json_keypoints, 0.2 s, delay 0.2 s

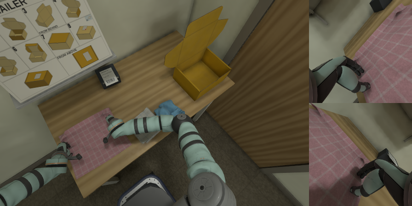R 541 -131 13, 1 0 -100, 100 -4 1, 33, tips 12 15 105, 18 60 106, 4 61 105. L 554 124 13, 1 0 -100, -100 6 -1, 30, tips 12 -18 105, 17 -59 106, 3 -61 105. Base. Camera 196 -133 897, 32 -28 -91, -60 -80 3
{"right": {"points": [539.6, -130.6, 133.0, 514.9, -129.6, 12.7, 567.3, -131.9, 13.3], "thumb": [12.3, 15.4, 104.6], "index": [17.8, 59.9, 105.6], "middle": [3.5, 61.0, 105.0]}, "left": {"points": [552.3, 124.0, 133.3, 528.8, 125.7, 13.1, 578.2, 122.9, 13.6], "thumb": [12.1, -17.9, 104.8], "index": [17.3, -59.3, 105.9], "middle": [3.1, -60.8, 105.2]}, "base": [0.0, 0.0, 0.000]}

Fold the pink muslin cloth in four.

{"right": {"points": [539.8, -130.6, 130.4, 522.5, -130.1, 10.1, 560.9, -131.8, 10.7], "thumb": [13.1, 22.0, 104.7], "index": [17.8, 50.2, 105.7], "middle": [3.5, 52.9, 105.1]}, "left": {"points": [553.2, 124.0, 130.9, 538.2, 125.2, 10.7, 570.9, 123.3, 11.1], "thumb": [12.4, -25.6, 104.9], "index": [17.3, -47.3, 105.0], "middle": [3.1, -52.6, 105.2]}, "base": [0.0, 0.1, 0.000]}
